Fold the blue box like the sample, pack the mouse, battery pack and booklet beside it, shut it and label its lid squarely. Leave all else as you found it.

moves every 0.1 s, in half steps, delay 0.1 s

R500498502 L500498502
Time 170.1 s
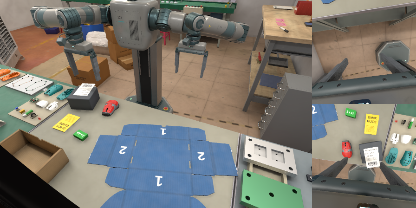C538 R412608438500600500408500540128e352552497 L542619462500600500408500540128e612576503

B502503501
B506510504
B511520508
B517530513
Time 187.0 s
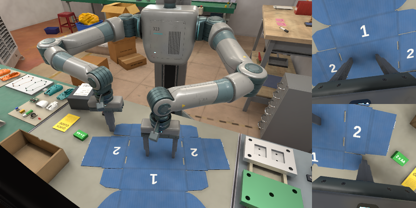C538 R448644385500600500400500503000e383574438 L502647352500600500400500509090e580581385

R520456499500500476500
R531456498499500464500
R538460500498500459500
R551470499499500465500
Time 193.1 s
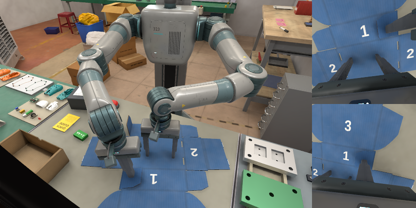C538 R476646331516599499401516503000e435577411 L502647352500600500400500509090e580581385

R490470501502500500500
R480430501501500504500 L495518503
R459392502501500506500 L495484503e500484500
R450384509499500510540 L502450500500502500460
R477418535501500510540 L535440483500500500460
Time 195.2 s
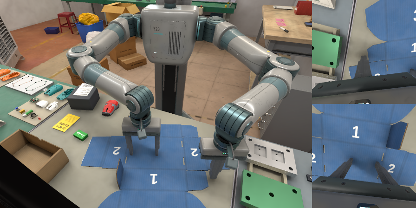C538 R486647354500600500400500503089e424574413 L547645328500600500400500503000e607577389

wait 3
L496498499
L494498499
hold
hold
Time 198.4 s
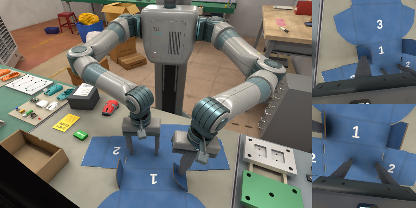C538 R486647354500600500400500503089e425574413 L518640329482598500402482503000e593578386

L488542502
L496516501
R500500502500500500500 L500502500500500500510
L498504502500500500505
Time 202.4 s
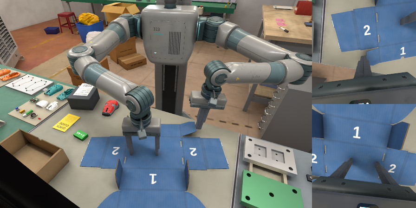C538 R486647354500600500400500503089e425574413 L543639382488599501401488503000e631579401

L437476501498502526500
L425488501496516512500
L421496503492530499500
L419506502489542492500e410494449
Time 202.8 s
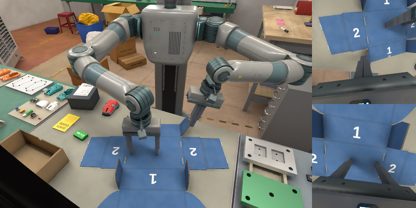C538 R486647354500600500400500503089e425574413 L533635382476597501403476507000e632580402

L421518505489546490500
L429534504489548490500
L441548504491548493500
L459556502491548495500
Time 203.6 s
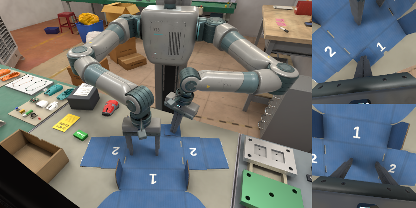C538 R486647354500600500400500503089e425575413 L517646382484599500420487558000e611584392

R498508502 L518432499492548497500
R498480502 L537394497493548495500
R502452502500500498460 L551384499493548491540
R522448501498500486460 L546412503494546489540e518436505
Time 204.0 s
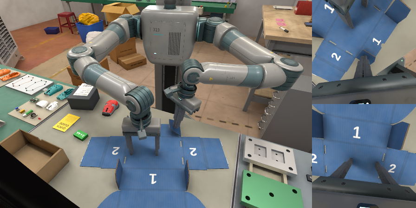C538 R486646354500600500400500503075e425573413 L521633381487599501441492580000e613576392

R546462503498500473460 L531444507492544489540
R564488501499500464460 L515474508491542491540
R571504500500500458465 L507488507491542491540
R573504499498500455500 L505492505491540491531
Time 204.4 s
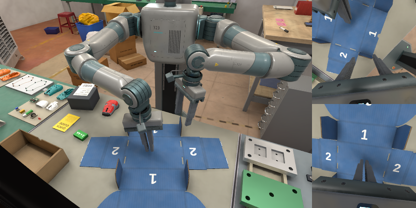C538 R493641354514599500401514503000e423573414 L525626382492600498460498591080e614570392

R573502499498500455500 L505496505491540491500
R573500500498500457500 L503516507491540491500
R569500500498500459500 L503544507491540491500
R548502501498500469500 L503574505489540490500
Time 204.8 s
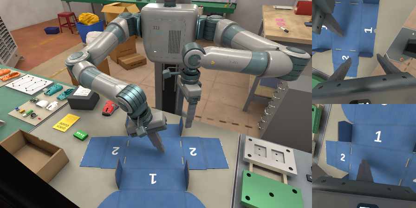C538 R505642353538593499407538503000e421581415 L526627383497600495482504598101e613568391

R526502500 L502588502489538490500
L500570502491528495500
hold
L500512502498506500500
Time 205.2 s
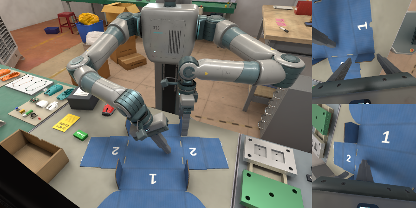C538 R510642353547588499412547503000e420586417 L527640383500599490503510599101e611576391

L500500502
hold
hold
R495514503 L493498505500498500500
R493528505 L489498506500496500500
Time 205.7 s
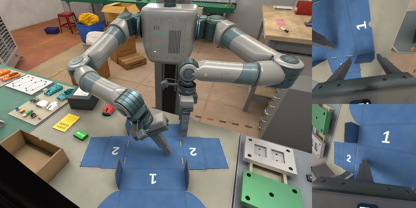C538 R510642353547588499412547503000e420586417 L527641383500599490504510599101e611576391

R491546505
R493550505 L493498503
R497540504 L497496492
L499492482
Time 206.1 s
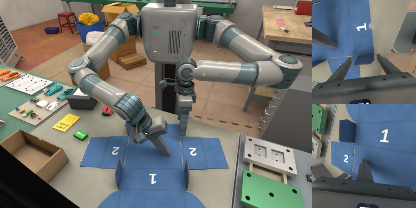C538 R509647353548588498412548502000e420589418 L525640384500599490502510599101e610576390

L498482469496500499500
L499468464492500501500
L500456460
L499450453
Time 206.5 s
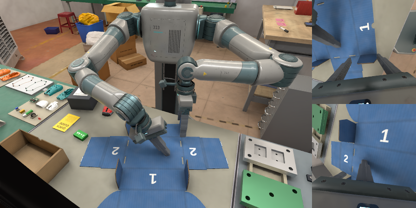C538 R509647353549587498413549502000e420590418 L525638380500599488502512599101e610575390

L498452441
L498460431
L499470423
L500482419
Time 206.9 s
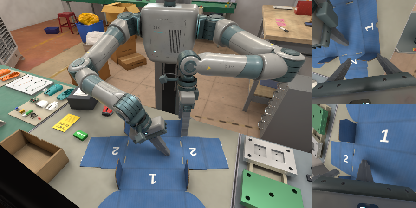C538 R509647353549587498413549502000e420590418 L525629372499599489502511599102e609569390

L500496415
R497526504 L500510417
R497486504 L501522425492500499500
R497438506 L501530437490500499500
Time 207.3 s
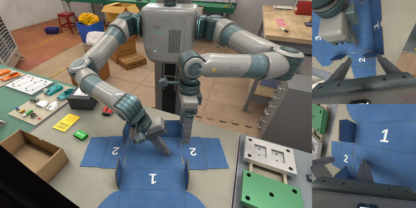C538 R509647353549587498413549502000e420590417 L525626359499599489502511599101e606568389

R497394520 L502528460
R500362540
R501378575
R502408597
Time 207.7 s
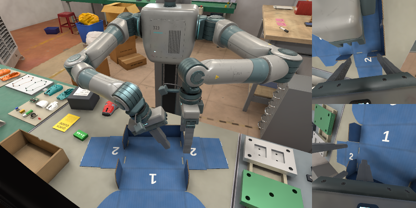C538 R509631357547588498412547503000e416579417 L525628354500599489502511599101e605569388

R501454601
R499492589
R499522561
R499538532 L501516492
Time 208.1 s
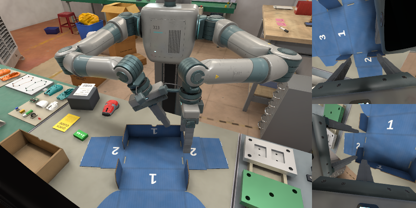C538 R509623371547588498412547503000e409577420 L525628354500599489502511599101e605569388

R500546512 L501498492
R502548502 L502480486
R500538500 L501478454498498500500
L499484423508498501500
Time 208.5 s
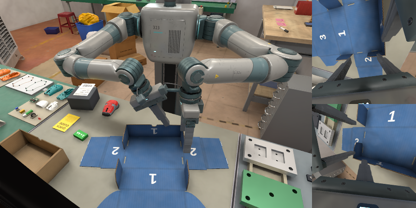C538 R509628375548588498412548502000e407581422 L525626353500599487502513599101e604568388

L499494397518500501500
L498504389522500499500
L499522397522500499500
L499544413522500499500
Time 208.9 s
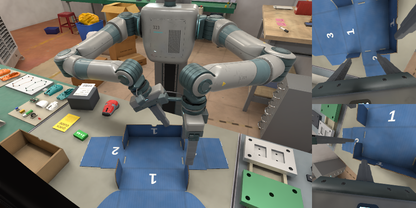C538 R509628375548587498413548502000e406581422 L524625337500600498502502600101e592567385

L500576445520500501500
L500592476516500500500
L501576494510500499500
hold
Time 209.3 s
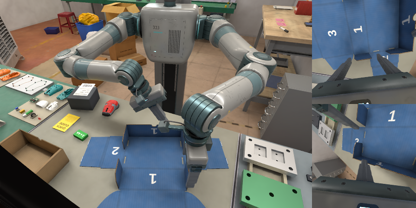C538 R509628375549587498413549502000e406581422 L524635328500600509502491600101e582572384

L500514500
hold
hold
hold
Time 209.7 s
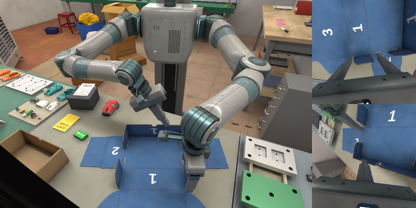C538 R509628375549587498413549502000e406581422 L524640328501599511502489599101e580575384

hold
hold
L502502500
hold
L502502498
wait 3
L501498510
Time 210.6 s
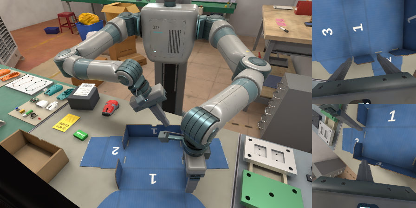C538 R509628375549587498413549502000e406581422 L524641328501599511502489599101e581575384

L501494520
L502480531504500501500
L501466535508500501500
L501456536
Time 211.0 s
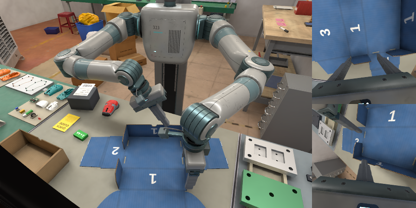C538 R509628375549587498413549502000e406581422 L525638331500599511502489599101e584574385

L500454544
L500456557
L500462567
L501472575
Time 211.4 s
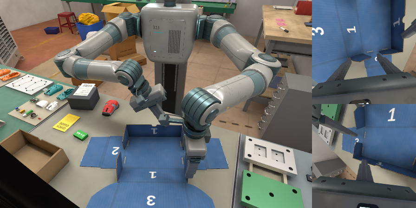C538 R509628375549587498413549502000e406581422 L525631337500599512501488599102e587572385

L503484579e538496505
L502498581e537506507
L502510581e533510507
L501522573508502499500
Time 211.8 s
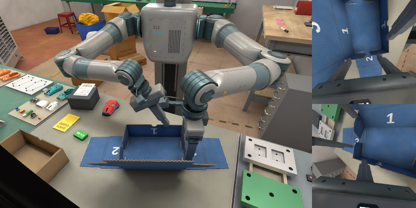C538 R509628375549587498413549502000e406581422 L525627349500599511501489599101e595571386

L501530561508502499479
L501530533502502500500
L501528506492500501471
L501528496488500500500
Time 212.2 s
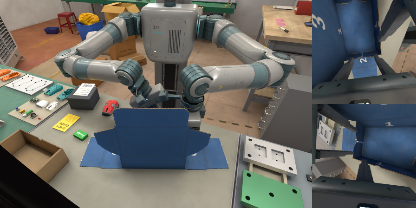C538 R509628375549587498413549502000e406581422 L525628356500600509502491600066e600572387

R498526500 L501528494486500500493
R492492497 L501526494
R479460493 L502524500
R444450484 L502522500502502498500
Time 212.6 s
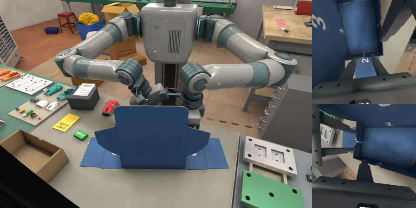C538 R509627375548588498412548502000e407581422 L525630356499600500502500600056e603573388

R407456472
R384476467
R374492465 L500522500
R372500465
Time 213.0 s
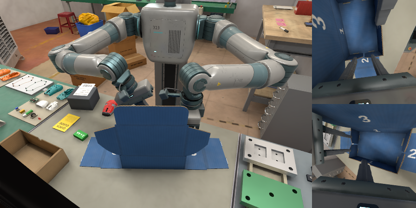C538 R495621371547588498412547503000e401577425 L525630356500600500502500600056e603573388

R372502463
R372500463
R372500463
R372500463
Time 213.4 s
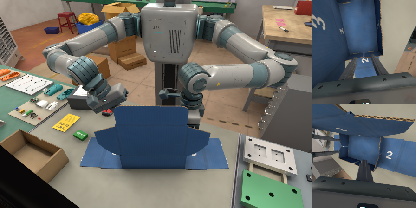C538 R471621364547588499412548503000e390577432 L525630356500600500502500600056e603573388

R374502463500500502500
R375508468499500508500
R382518475500500514500e484480512
R391530484500500526500e491476505
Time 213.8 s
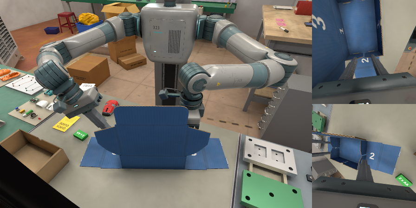C538 R452621359546589499411546502000e386577435 L525630356500600500502500600056e603573388

R400540492501500536500
R408548497502500545500
R409552499501500549500
R411554501501500551500
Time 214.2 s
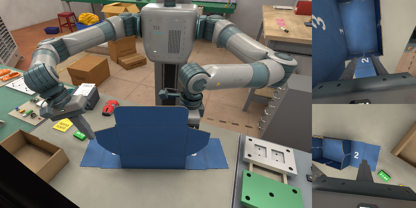C538 R436628358528596499404528502000e385573436 L525630356500600500502500600056e603573388

R417556502501498547500
R435568501501498536500
R458578500500500524500
R478564501
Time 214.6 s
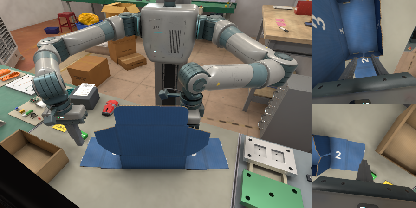C538 R422640358503600500400503502000e386573435 L525630356500600500502500600056e603573388

R490536501499500506500
R498512500
hold
hold
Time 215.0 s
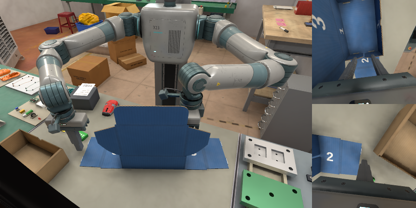C538 R421644358500600500400500502000e386575435 L525630356500600500502500600056e603573388

hold
hold
hold
R502500498
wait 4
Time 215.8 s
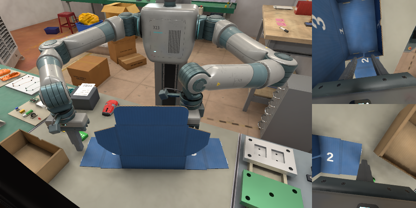C538 R421644358500600500400500502000e386575435 L525630356500600500502500600056e603573388

R504516501
R508530501
R514530502
R516518500
R516506500
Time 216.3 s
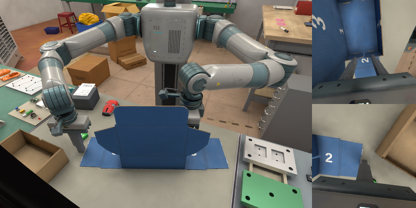C538 R422648358500600500400500502000e387577435 L525630356500600500502500600056e603573388

R516502500
R512494500500500498500
R510486501499500494500
R510476499499500482500
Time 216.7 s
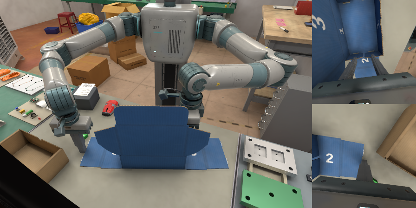C538 R423648358499600500400499502000e387577435 L525630356500600500502500600056e603573388

R512468500499500467500
R516466500500500458500
R518466501499500451500
R522470499499500449500
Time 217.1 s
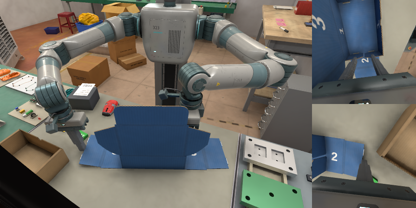C538 R424644358513599499401513502000e384577437 L525630356500600500502500600056e603573388

R526472500499500449500
R531480498499500453500
R536486499498500459500
R549476499498500471500
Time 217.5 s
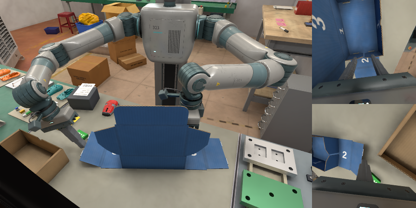C538 R426639358539592499408539502000e381581441 L525630356501600500502500600056e603573388

R563460499
R575432497
R581420498
R565434497
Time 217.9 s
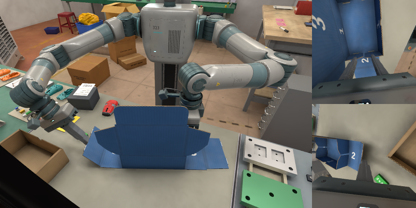C538 R436632358550587498413550502000e382581440 L525630356500600501502499600057e603573388

hold
hold
hold
hold
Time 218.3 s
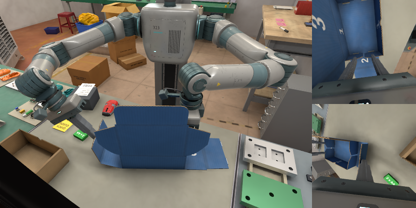C538 R442626357549587498413550502000e383579439 L525630356500600501502499600058e603573388

hold
R528490500500500498530
R555482500500500498540
R583482500500500500540
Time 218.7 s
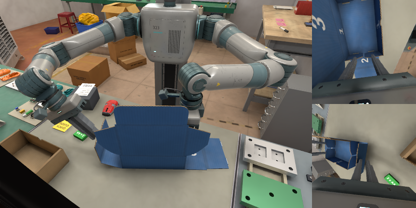C538 R445624357550586498414550502040e384578438 L525630356500600501502499600056e603573388

R595492500500500500540e533492468
R593506499e535498469
R587516499e537506469
R577522499
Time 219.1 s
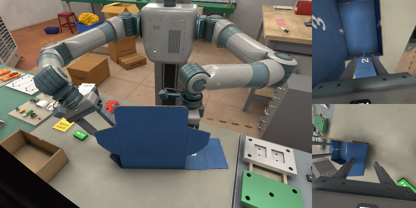C538 R458623357550586498414550502080e387577435 L525630356500600500502500600056e603573388

R573526499
R565532499501500504500
R555538500501500506491
R536542499500500512500
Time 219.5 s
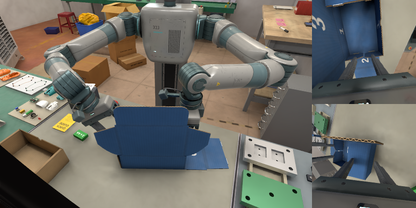C538 R471628357549587498413549503071e394580430 L525630356500600500502500600057e603573388

R518540501500500516496
R504538501501498522500
R496536501500498524494
R492538501502500529500
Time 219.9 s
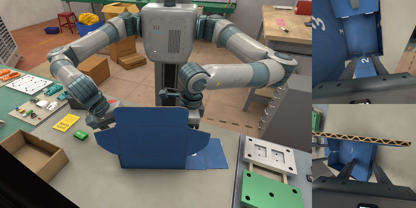C538 R472634357540592499408540502061e397579427 L525630356500600500502500600058e603573388

R492538501500500530490
R488534502493502535500
R492534503484502538491
R487528506478504539500
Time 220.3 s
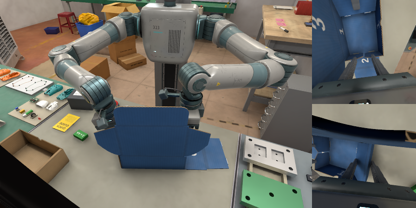C538 R471639357524597497403525502043e401578425 L525630356500600500502500600058e603573388

R491526507472504536492
R489514508467504532500
R490506511462504525490
R486496512455502516492
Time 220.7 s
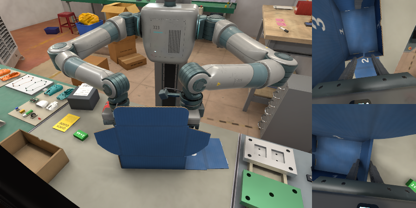C538 R469643358504598481400504502026e401575424 L525629356500600500502500600057e603573388

R490492513454502508492
R488490512453500503491
R488490512458500500485
R492494511470500500500
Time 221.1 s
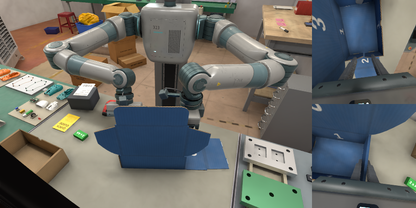C538 R467642360499590456400500503016e395575429 L525630356500600500503500600057e603573388

hold
hold
R500498500494496499497
R500510500
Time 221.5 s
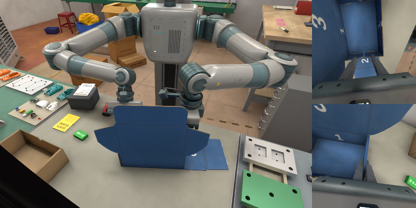C538 R467642361498586449400500504009e392577431 L524630356499600500503500600057e603573388

R500522500
R500536500
R500548500
R500550500 L504524501502498498500
hold
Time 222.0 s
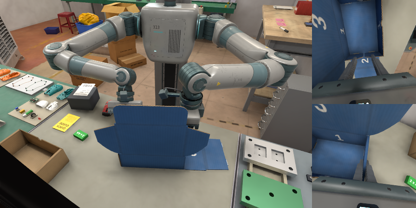C538 R467642361498585447400500504009e392578431 L525630356499600500503500600057e602573388

R500550502502496500504
hold
hold
hold
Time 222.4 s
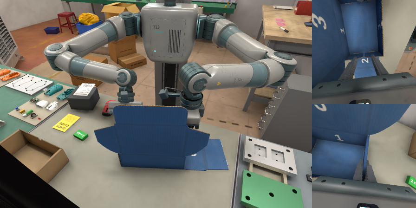C538 R467643361497583445400500505009e391579431 L525630356499600500502500600057e602573388

hold
R500538502504494499500
hold
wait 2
L503484507
